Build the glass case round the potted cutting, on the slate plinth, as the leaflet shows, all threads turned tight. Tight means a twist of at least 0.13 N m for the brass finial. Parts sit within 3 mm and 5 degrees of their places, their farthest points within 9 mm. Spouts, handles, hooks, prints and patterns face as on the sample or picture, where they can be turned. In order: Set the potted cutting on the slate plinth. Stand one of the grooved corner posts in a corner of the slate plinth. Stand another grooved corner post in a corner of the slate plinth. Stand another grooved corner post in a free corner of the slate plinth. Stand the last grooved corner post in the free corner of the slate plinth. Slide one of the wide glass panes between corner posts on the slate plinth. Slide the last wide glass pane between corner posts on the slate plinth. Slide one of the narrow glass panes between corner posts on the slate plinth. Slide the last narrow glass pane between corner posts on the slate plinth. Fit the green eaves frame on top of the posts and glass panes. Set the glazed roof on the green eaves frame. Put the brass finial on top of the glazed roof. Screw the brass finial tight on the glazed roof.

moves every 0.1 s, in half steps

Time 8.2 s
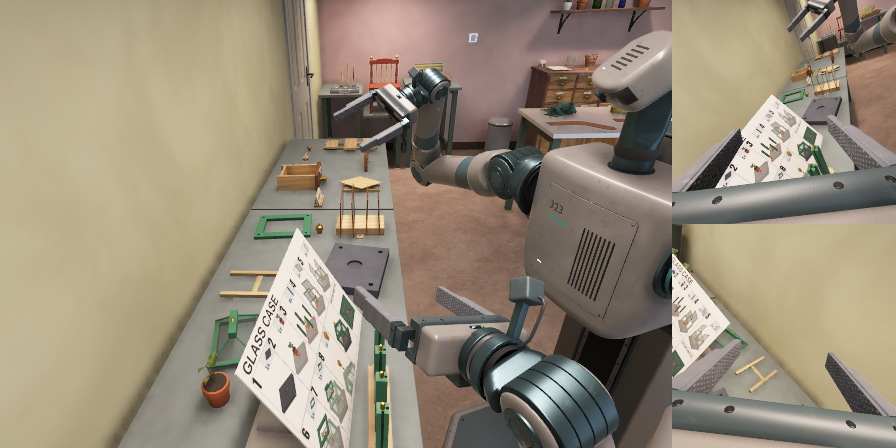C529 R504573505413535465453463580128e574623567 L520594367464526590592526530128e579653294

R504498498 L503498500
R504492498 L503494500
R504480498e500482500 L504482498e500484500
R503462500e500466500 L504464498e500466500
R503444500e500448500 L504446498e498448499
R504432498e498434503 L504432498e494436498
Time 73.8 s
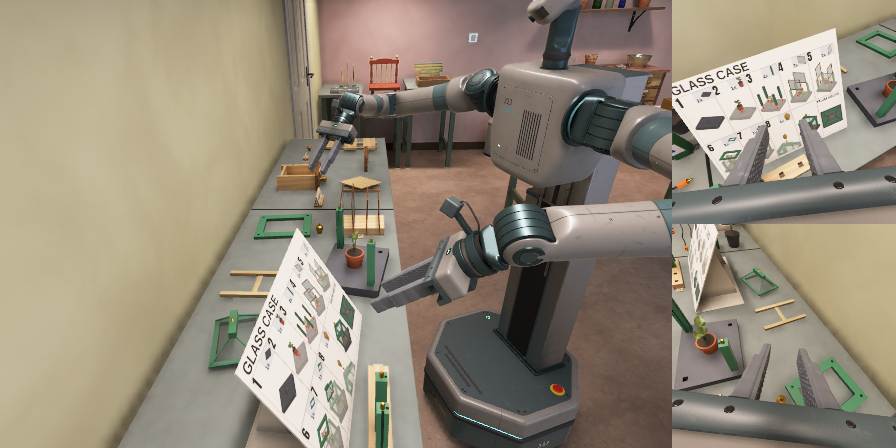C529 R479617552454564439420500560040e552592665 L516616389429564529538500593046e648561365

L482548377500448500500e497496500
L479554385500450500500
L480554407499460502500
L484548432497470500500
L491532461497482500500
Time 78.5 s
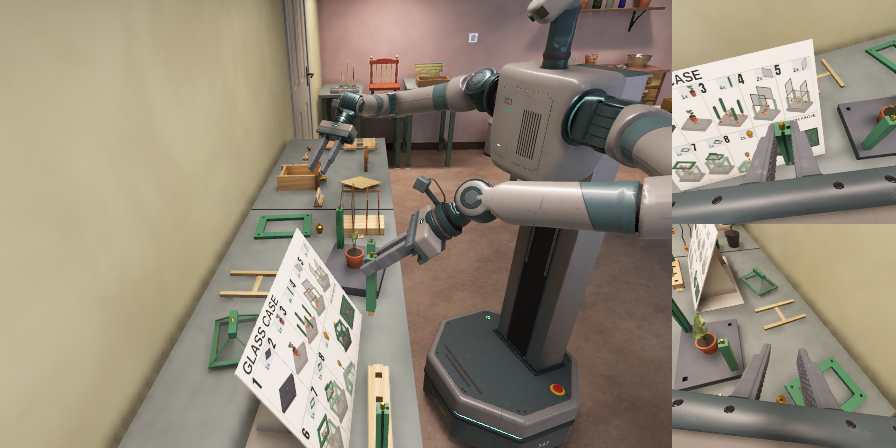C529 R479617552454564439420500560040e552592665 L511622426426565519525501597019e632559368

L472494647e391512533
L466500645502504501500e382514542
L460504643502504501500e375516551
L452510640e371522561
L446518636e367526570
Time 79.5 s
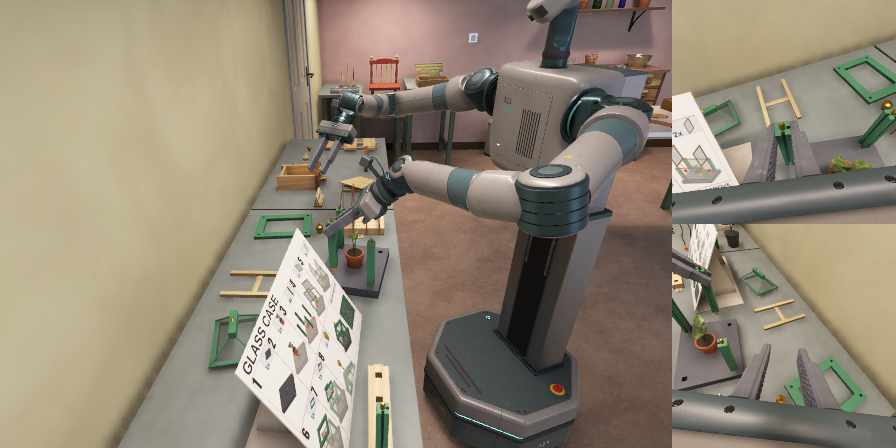C529 R479617552454564439420500560040e552592665 L488631479427565520526500596019e584570393

L458552546e449542555
L478536521e474528530
Le490518515
hold
hold
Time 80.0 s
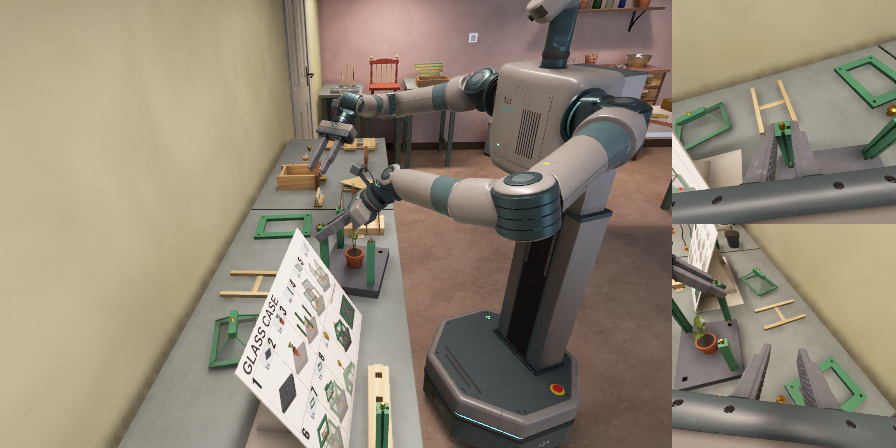C529 R479617552454564439420500560040e552592665 L483637483426564519525500597019e578575400

hold
hold
hold
hold
L503496495
hold
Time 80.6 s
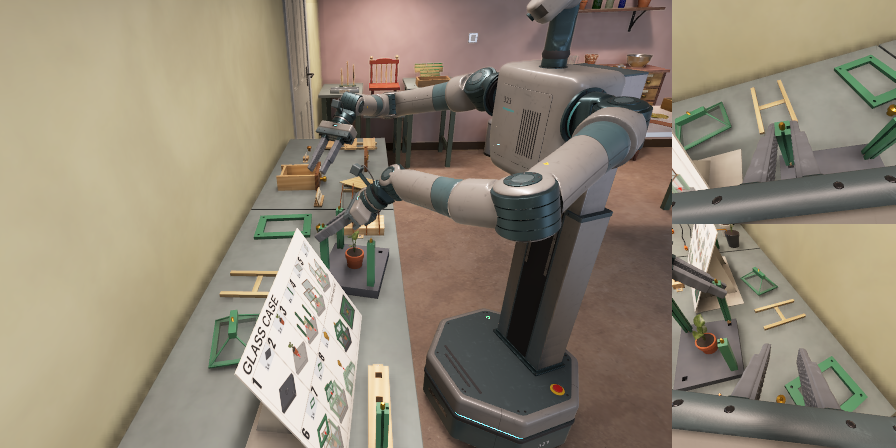C529 R479617552454564439420500560040e552592665 L483637483426564519525500597019e578575400

hold
hold
hold
L501508498
L501518498501498498500
L503524500
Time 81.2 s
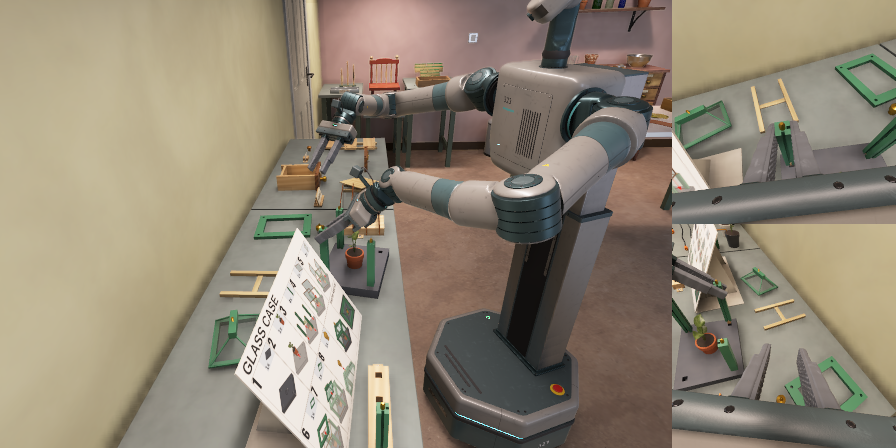C529 R479617552454564439420500560040e552592665 L483638482426564519525500597019e578576400

L503522500
L504518498500500500500
L504518498
L504516498
L504518498
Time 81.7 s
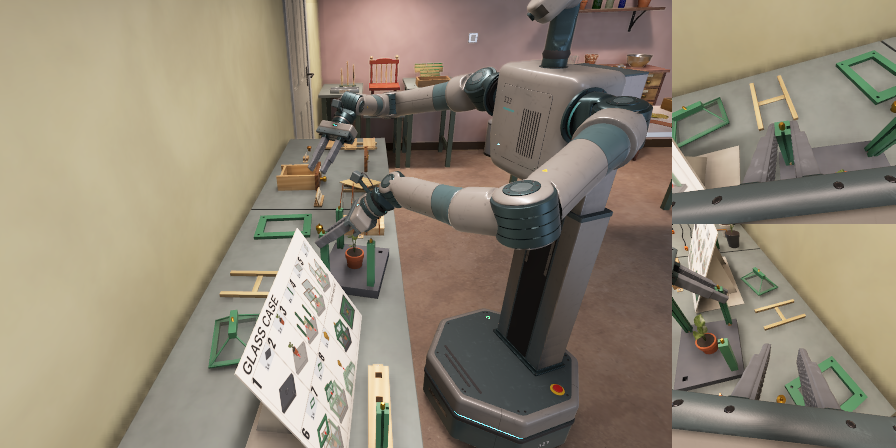C529 R479617552454564439420500560040e552592665 L483642483426564519525500597019e578579400

L501518498
L501516498
L501514498
hold
hold
L501520498
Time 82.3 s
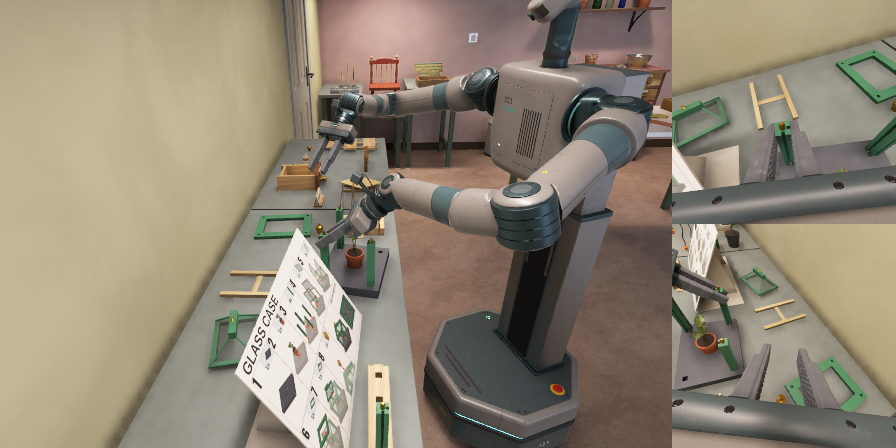C529 R479617552454564439420500560040e552592665 L483643483426564519525500597019e578580400

L501526498
L501532498e497514505
L501534498e498518506
Le498510503
hold
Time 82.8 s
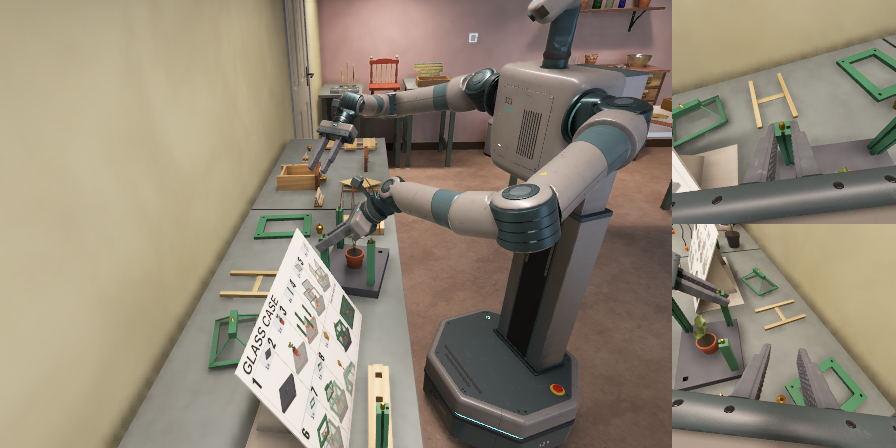C529 R479617552454564439420500560040e552592665 L483645483426564519525500597019e578581400

L502512497
L502502497
L501500498
hold
hold
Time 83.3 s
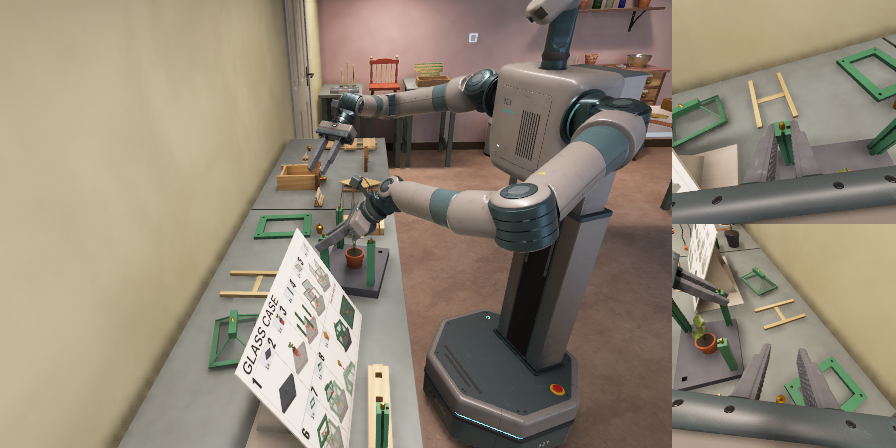C529 R479617552454564439420500560040e552593665 L483645483426565519525500597019e578581400

hold
L504500498
hold
L504504498
L504512498
L504522498
L504532498
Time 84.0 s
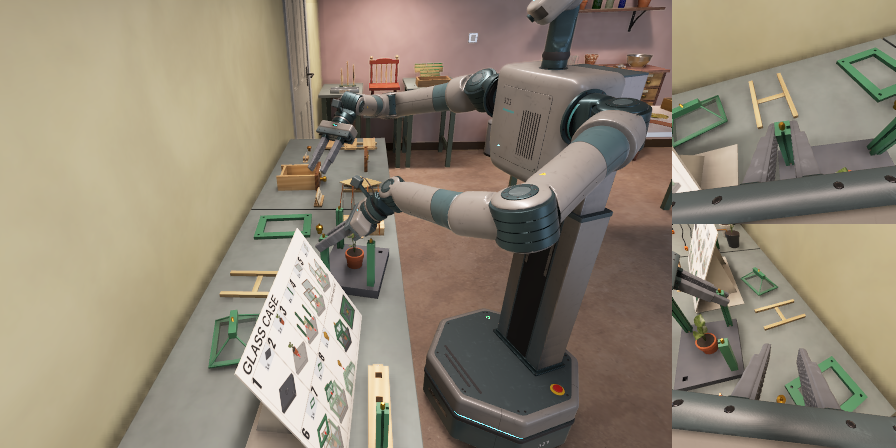C529 R479617552454564439420500560040e552592665 L483645483426564519525500597019e578581400

L501536498
hold
L501532498
L502522497
L504512498
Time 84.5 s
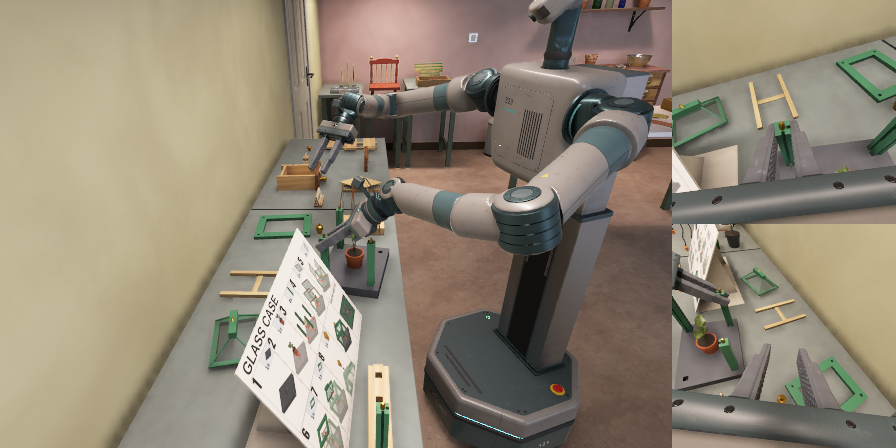C529 R480617552454564439420500560040e552593664 L483645483425563519525500597019e579583400

L504502498
L504498498e495486504
L504496498
hold
hold
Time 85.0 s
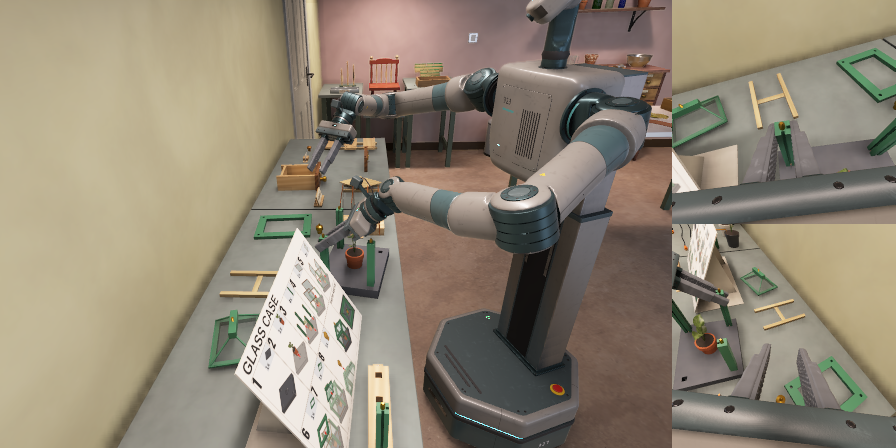C529 R479617552454564439420500560040e552592665 L483645483426564519525500597019e579581400

hold
hold
L506496499498500499521
hold
hold
L503498500
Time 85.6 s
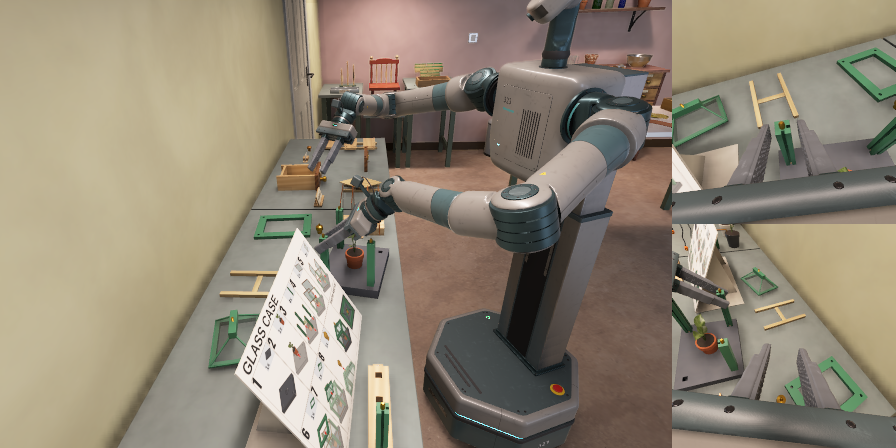C529 R479617552454564439420500560040e552592665 L483644482426564519525500597040e579581400

hold
hold
hold
L501478498
L503456500
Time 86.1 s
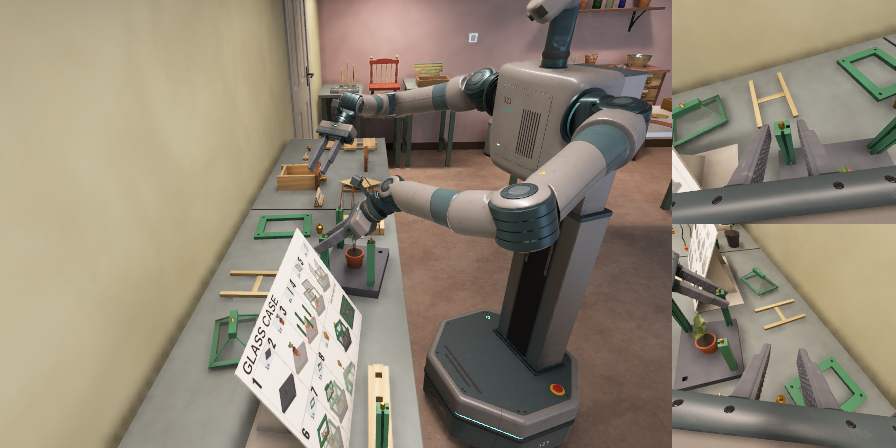C529 R479617552454564439420500560040e552592665 L483645482426565519525500597040e578580400

L501424498e496448495
L504404498e499430492
L505384486e504414483
Re495512494 L509378470e518410474
L515390437501498498500e541420456
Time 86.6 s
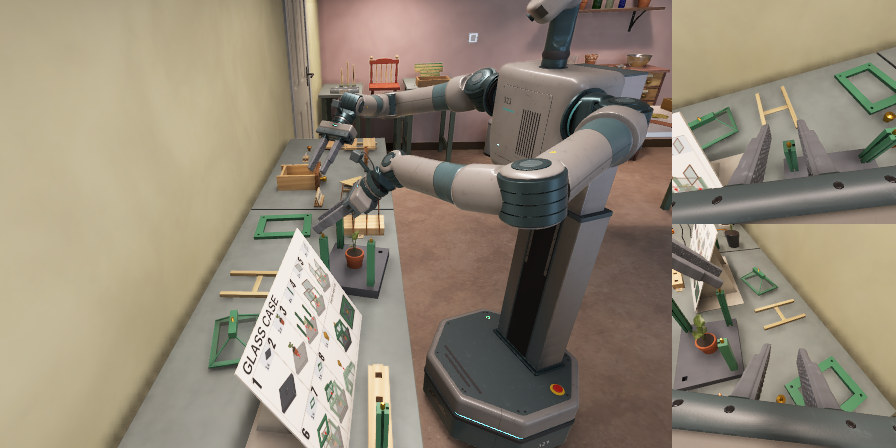C529 R479617552454564439420500560040e552593665 L483628482426564518525500597040e579567398

L523408406501496498506e564432440
L528436380e581456430
L530462367500496500500e588472430
L529476362500494500500e597482429
Re497496498 L529486359500494500500e597490436
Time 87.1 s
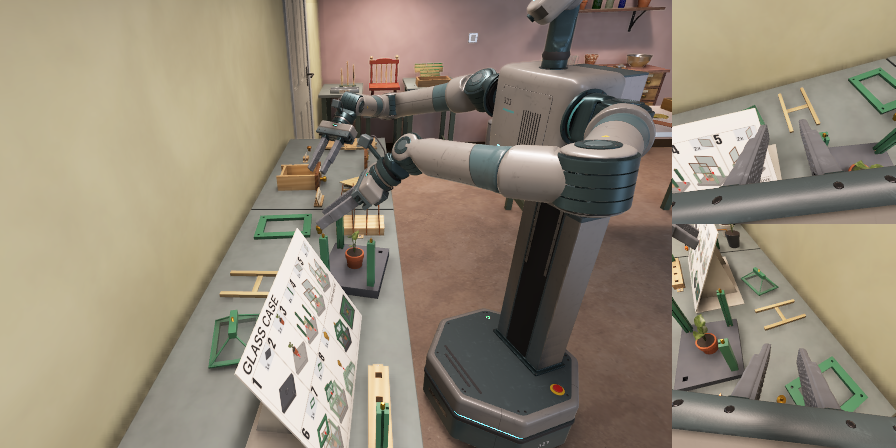C529 R479617552454564439420500560040e552593665 L488612458426565517522500598046e595557384

L532496358500494500500e595496442
L532498358500494500500e593500448
L532504358500494500500e592504453
L532506358500494500500e592506457
L532510358499494502500e587506464
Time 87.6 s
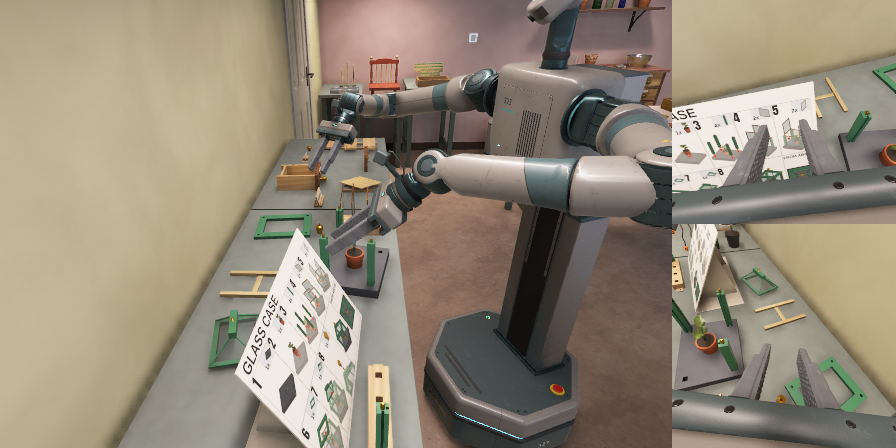C529 R479617552454564439420500560040e552592665 L494612430425565514518500598046e615557373

L531512360499494502500e580502471
L531514360500494500500e577506474
L531514360500494500500e568502480
L531516360500494500500
L531518360500494500500
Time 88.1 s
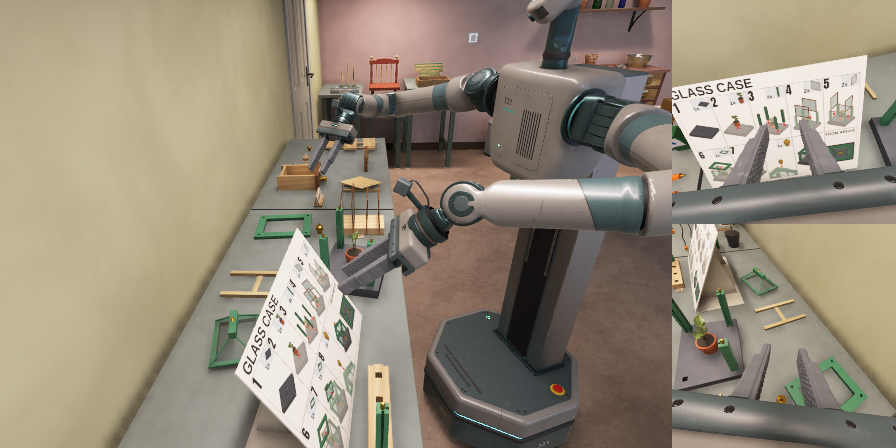C529 R479617552454564439420500560040e552592665 L499615404425565511515500599046e631558368

L531520360500494500500
L532522361500494500500
L531526363499494502500
L530528364499494502500e528518495
L528530368499494502500
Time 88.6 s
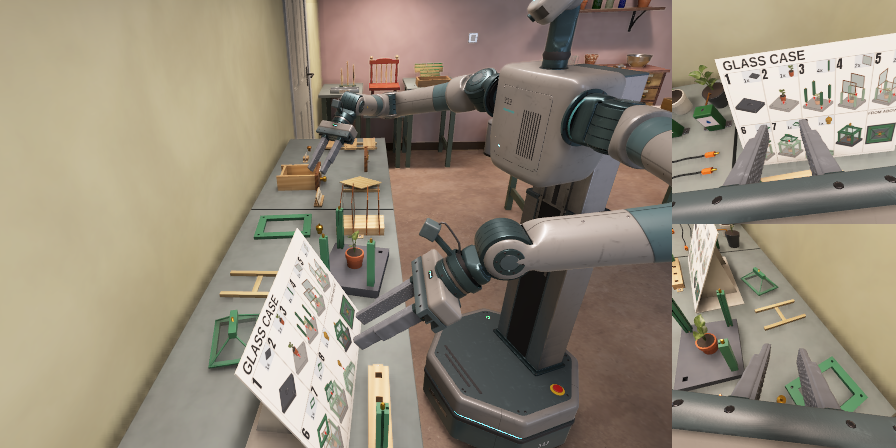C529 R479617552454564439420500560040e552592665 L505620375424564509511499599046e641562366

L527532375
L523532399500496500500
L519530425
L510520458
L507510480
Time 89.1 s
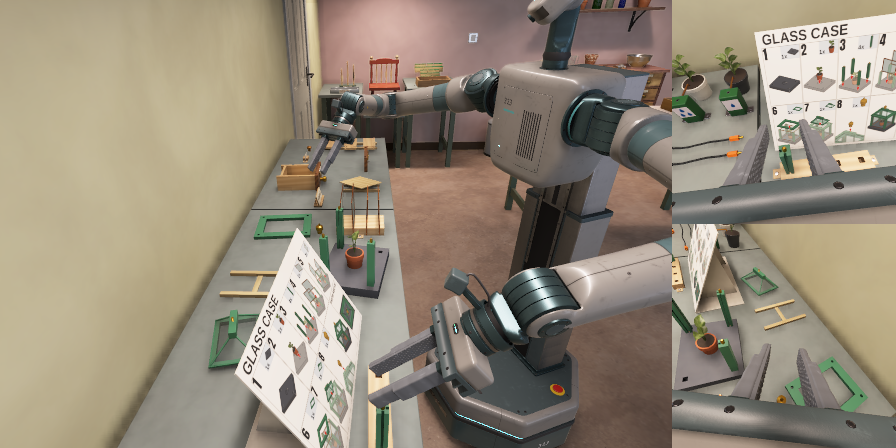C529 R479617552454564439420500560040e552592665 L510628353424564507508499600046e644566365

hold
L502498501497498500500
hold
hold
hold
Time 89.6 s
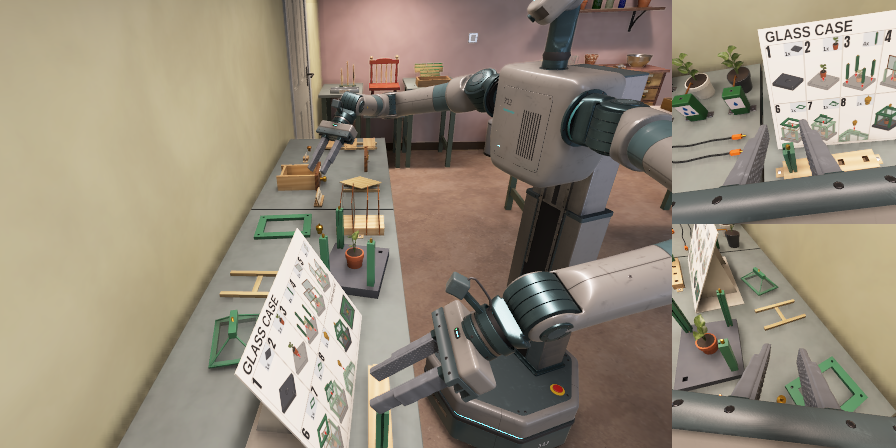C529 R479617552454564439420500560040e552592665 L510628352424564506507500600046e644566365

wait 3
L502498504
L501498506
hold
L502496504
hold
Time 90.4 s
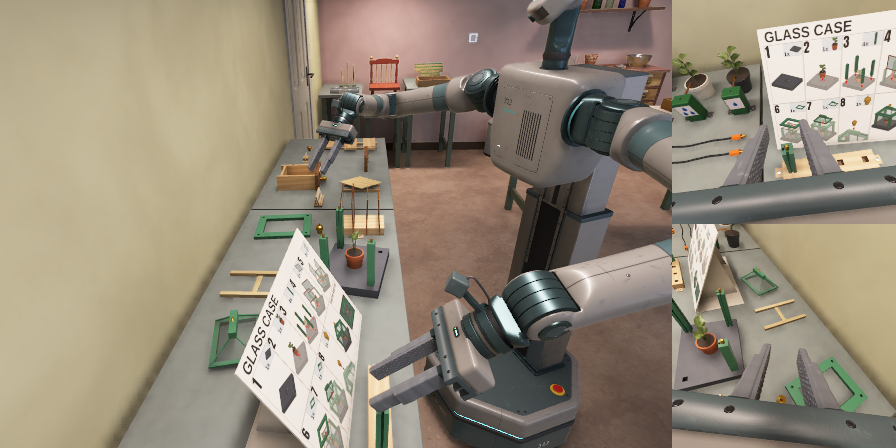C529 R479617552454564439420500560040e552592665 L510628352424564506507500600046e644566365

hold
hold
L502514501
L502532501
L503556500
L503568500502498501500
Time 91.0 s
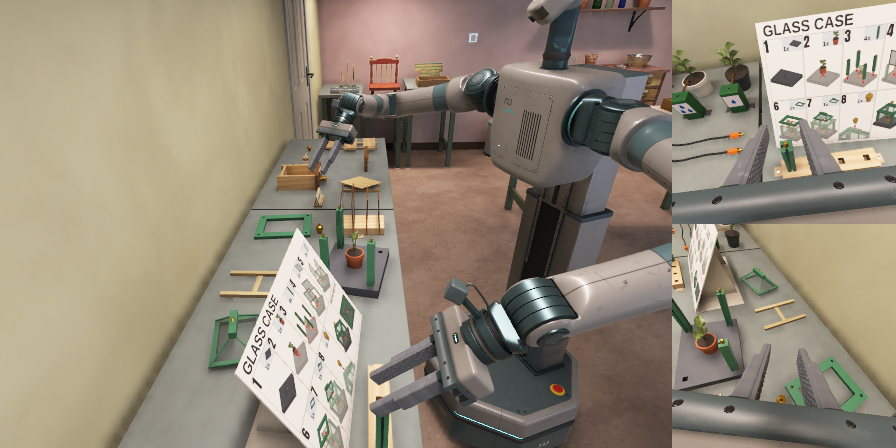C529 R479617552454564439420500560040e552592665 L510632352424564506507500600046e643568365

L503568500
L502560501
L502548501
L502536504
L502520501
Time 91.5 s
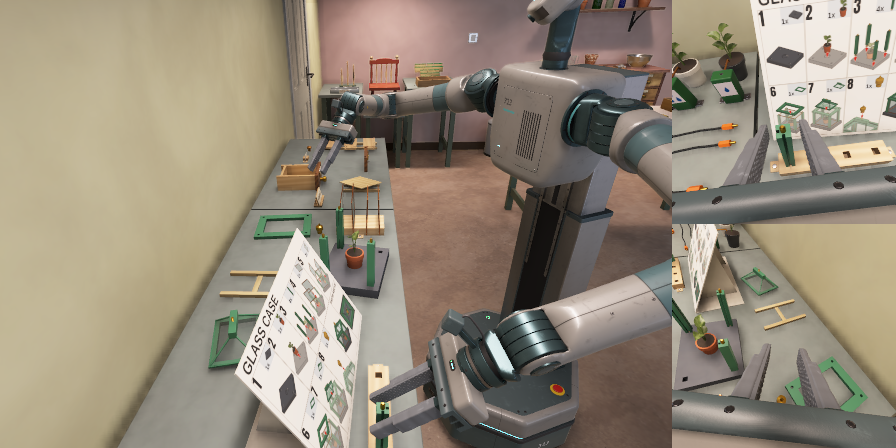C529 R479617552454564439420500560040e552592665 L510645352423564506507499600046e641573366

L502508501
hold
L503498502500500500460
L503498502500500500460
L503498502498500499466
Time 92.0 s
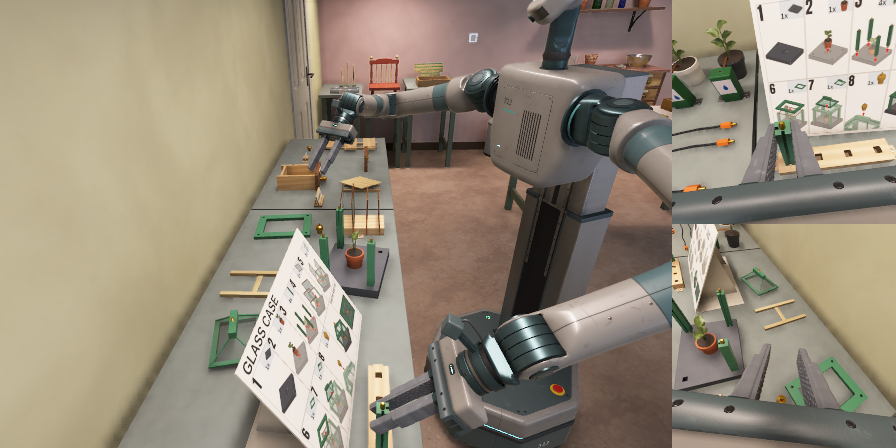C529 R479617552454564439420500560040e552592665 L510646352423564505506499600021e641574366

L502498501
hold
L502498501500500500500
hold
hold
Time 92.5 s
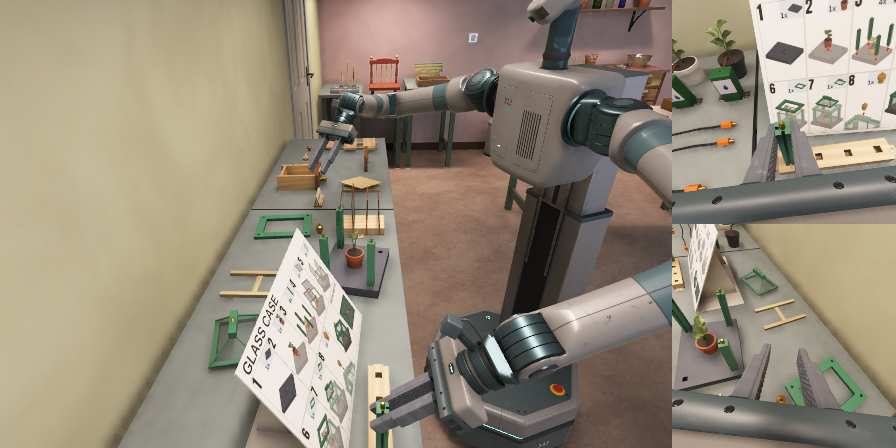C529 R479617552454564439420500560040e552592665 L510646352423564505506500600019e641574366

hold
L502478501
L502458504
L502428514500504500500e510466497
L505412531500508500500e512460496
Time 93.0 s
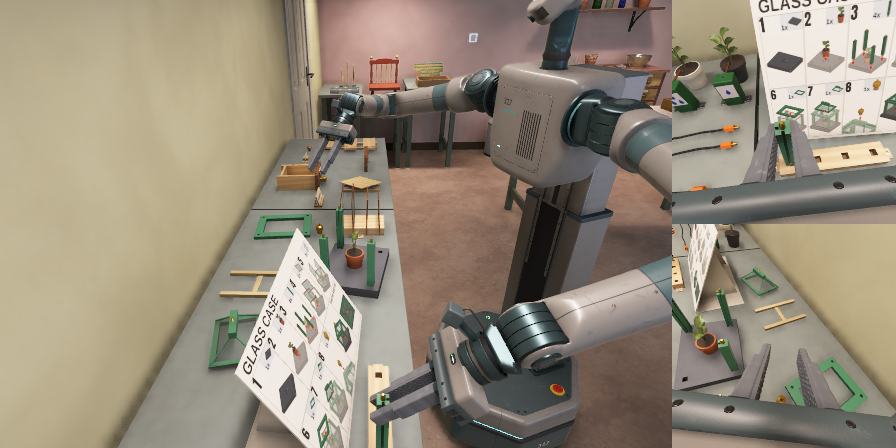C529 R479617551454564439420500560040e552592665 L510639353423564506507500600019e642571366

L511410567500520500500
L519420602500530500500
L527440632500540500500
L534454646500544500500
L537470656500548500500
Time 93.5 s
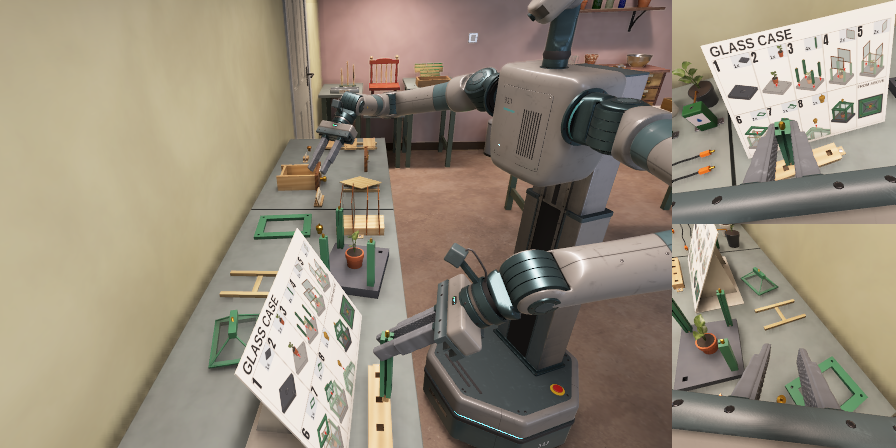C529 R479617552454564439420500560040e552592665 L514626372426564520526500597019e647566365

L540478658502550501500
L540488658503552500500e493504500
L540490658503552500500e484502501
L540494658500552500500e476504503
L539498660500550500500e466502503
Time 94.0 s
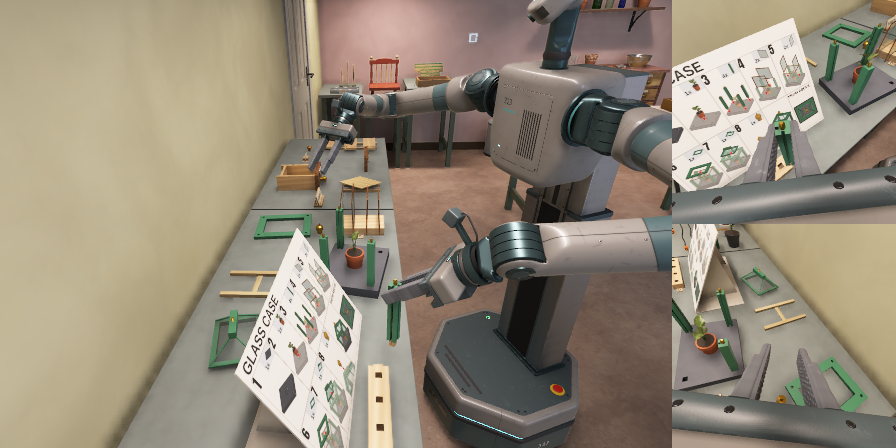C529 R479617552454564439420500560040e552592665 L522624406439564546560500580019e647566365

L537502659500550500500
L536502657501550498500
L534504656501550498500
L532506655501550498500
L531508654502550501500
